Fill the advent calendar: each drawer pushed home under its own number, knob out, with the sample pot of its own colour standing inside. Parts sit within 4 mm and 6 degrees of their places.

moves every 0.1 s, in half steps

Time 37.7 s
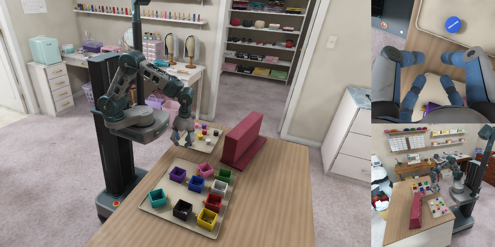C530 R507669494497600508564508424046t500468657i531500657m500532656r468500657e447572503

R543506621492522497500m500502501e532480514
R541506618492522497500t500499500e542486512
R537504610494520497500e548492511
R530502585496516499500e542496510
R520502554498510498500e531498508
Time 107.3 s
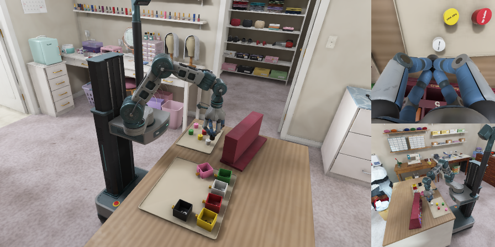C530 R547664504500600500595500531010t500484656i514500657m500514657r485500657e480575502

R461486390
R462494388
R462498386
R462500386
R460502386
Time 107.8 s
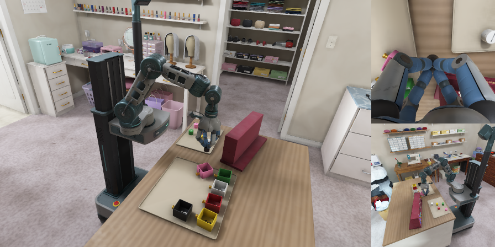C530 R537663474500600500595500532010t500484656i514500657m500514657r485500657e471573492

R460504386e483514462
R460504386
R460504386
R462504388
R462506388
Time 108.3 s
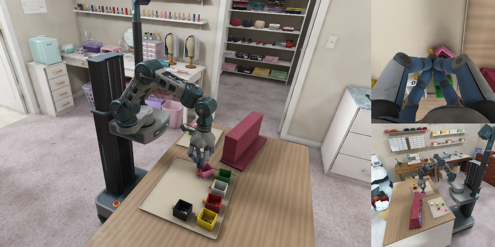C530 R526664444500600500595500532010t500484656i514500657m500514657r485500657e468577481

R460504386
R460504386
R462504386e499532448
R462504386e502538443
R460504386e502542441
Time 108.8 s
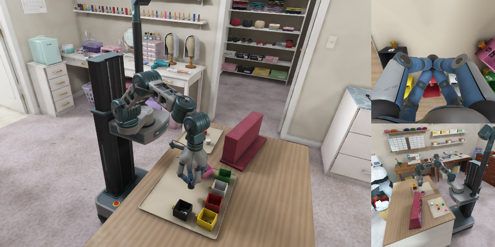C530 R516665414500600500595500532010t500484656i514500657m500514657r485500657e468584467

R463504392e506538443
R466504400e508540444
R475502425
R483502452
R493500477
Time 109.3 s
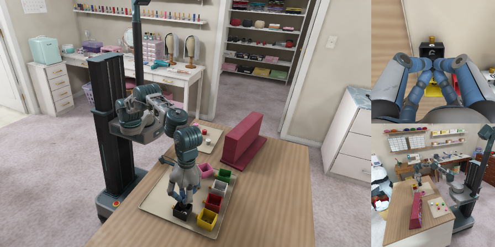C530 R509666393500600500595500531010t500484656i514500657m500514657r485500657e470593454

Rt500501500i495500498m500495498r504500499
hold
Rr504500498
hold
R500506502
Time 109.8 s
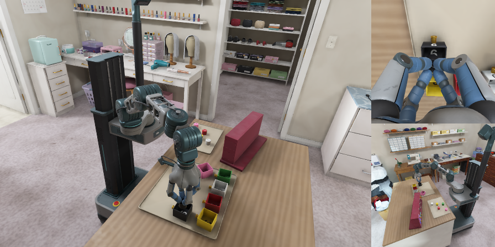C530 R509666393500600499595501531010t500484657i514500657m500513657r485500657e470593453

R502518502
R505528503
R504534501502500498500
R502534502
R498530500
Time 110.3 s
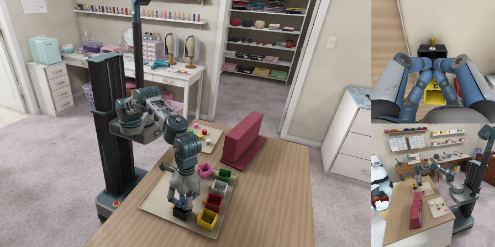C530 R510674393500600500595500531010t500484657i514500657m500513657r485500657e470595452

R500522502
R500514500
R500510500t500501499i496500498m500497498
R500504500t500499500i499500499m500501499r501500500
Rt500498500i504500500m500505500r498500500
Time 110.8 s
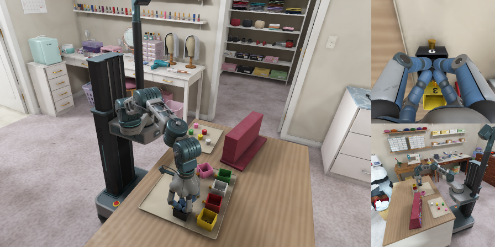C530 R510676394501600500595499531011t500483657i514500657m500513656r484500657e470596452

Rt500498501i505500500m500506501r497500501
Ri506500501r496500501
Rt500498501
Ri502500500
hold
Rt500499500
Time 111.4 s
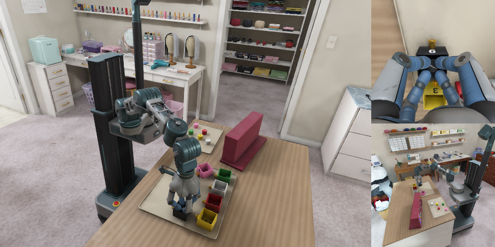C530 R510676394501600500595499531019t500480657i518500657m500518657r481500658e470596452

hold
Rt500500499
Rt500501500i502500501
R500492500
R500484500r499500500
R494476503
R483474508497500496500t500494500i505500500m500506500r495500500
R456484520492500487500t500482500i517500500m500518500r483500500
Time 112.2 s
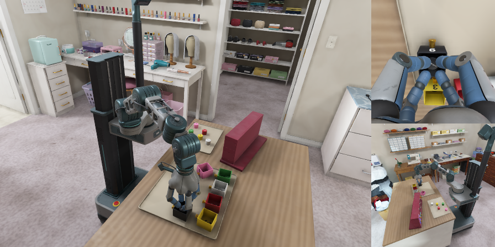C530 R508672394501600499595499532020t500480658i521500658m500519658r480500658e468593454

R433498529489500479500t500475500i528500500m500529500r472500500
R434506531489500477500t500469500i532500500m500533500r467500500
R453508525492500483500t500477499e428476536
R476504515497500490500
hold
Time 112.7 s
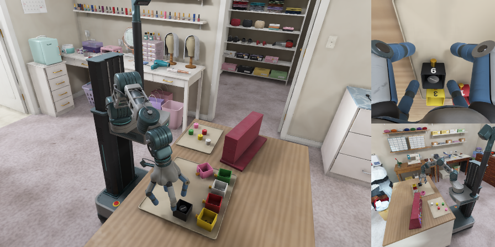C530 R496673400516598491594487532091t500445657i555500658m500555658r445500658e449584463

hold
hold
hold
R500516498
R502532498500502500500
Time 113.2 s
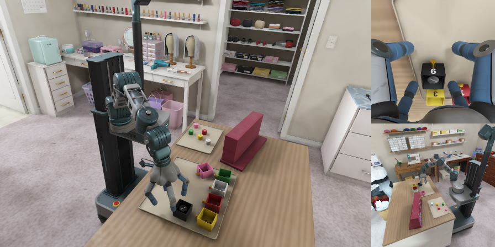C530 R495674400517598492594487532094t500443657i556500658m500556658r443500658e449585463

R500536500t500500501
R500528502
R498516500
hold
hold
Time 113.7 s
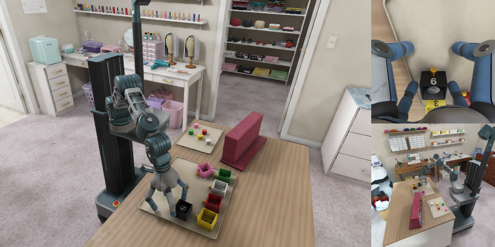C530 R495680400517598491594487531094t500443658i556500658m500556658r443500658e449587461

Rt500506500i495500500m500495500r506500500
Rt500511500r510500500
Rt500505500m500495500r505500500
Rt500506500i495500500m500495500r505500500
Ri495500500m500499500r500500499
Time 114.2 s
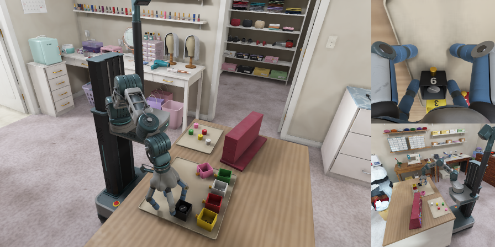C530 R495680400517598491594487531081t500452658i551500658m500552658r449500658e449587461

Rt500502499i498500499m500498499r503500499
Rt500504498i493500498m500492498r509500498
Rt500508498i487500497m500485497r516500497
Rt500511497i483500496m500481496r520500496
Rt500508498i488500497r518500496
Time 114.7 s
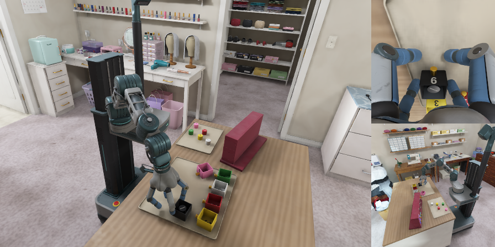C530 R495680400517598491594487531069t500462655i536500655m500551657r453500657e449587461

Rt500493501i508500502m500495500r502500500
Rt500490503m500494501
Rm500493500
Rm500492500r504500500
Rm500491499
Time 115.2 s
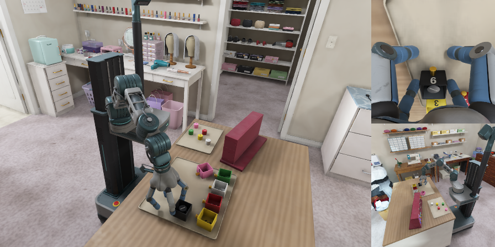C530 R495680400517598491594487531078t500454658i546500657m500550658r450500658e449587461

Rm500491499r506500500
R500496500500500498500m500490499
R500484502497500492500r508500499
R500468502495500491500m500490499r509500499
R500452502m500490498r510500498
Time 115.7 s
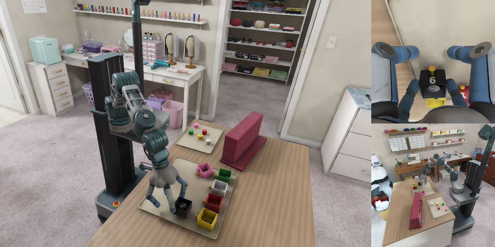C530 R495675400521597489593483531076t500454658i546500657m500548658r449500658e447585463

R502446500497500496500r511500498
R502456500m500489498r512500498
R498472500r512500498
R500488500m500489497r513500497
Rm500488497r514500497
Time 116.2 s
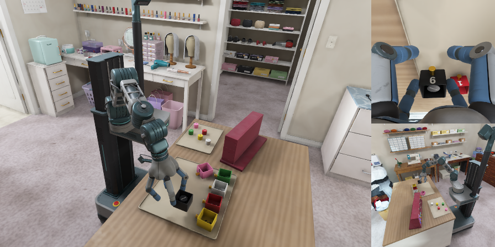C530 R496667400522597488593482531076t500454658i546500657m500549658r450500658e445581466

Rr514500497
Rm500487497r514500497
Rt500498500i502500500m500489497r513500497
R506498513
R512496529
R526494559500502500500m500488497r513500497
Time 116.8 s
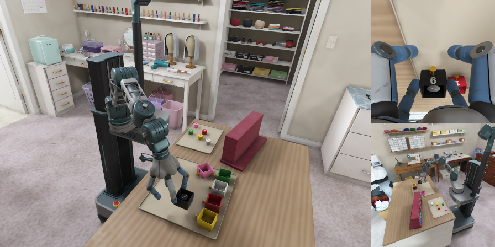C530 R497667403522597488593482531079t500452658i548500657m500550657r451500658e445580467

R538492586
R547492605500504500500m500487497
R550490610e501476563
R550490612502504500500
R548490612502504500500m500486498
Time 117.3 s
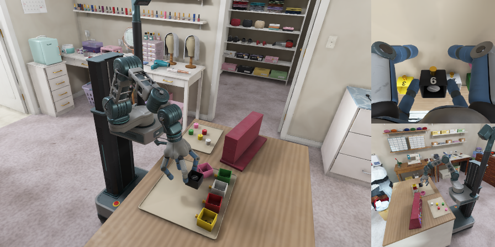C530 R508665429522597487594482528079t500452658i548500657m500550657r451500657e446573483

R550492612502504500500
R552492614502504502500
R550490612500504502500
R550490612500504500500m500485498
R550490612502504500500
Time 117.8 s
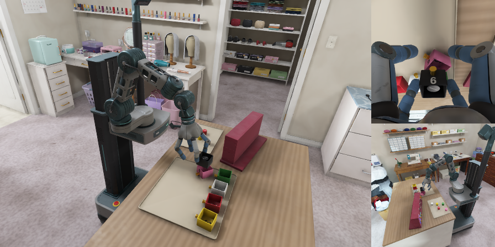C530 R521662459521597487595482524079t500452658i548500657m500550658r451500657e448568494

R552492612502504500500e518500530
R552492612m500485497
R550490612500504500500r514500497
R550492612
R552492612500504500500
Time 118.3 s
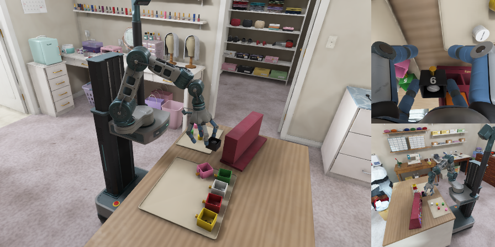C530 R534660489521597486596482520078t500452658i548500657m500549658r451500657e455568501

R552490612502504500500
R556490609502504500500m500484496
R561490603500504500500e561518534
R568490598
R575488592500504498500r515500497
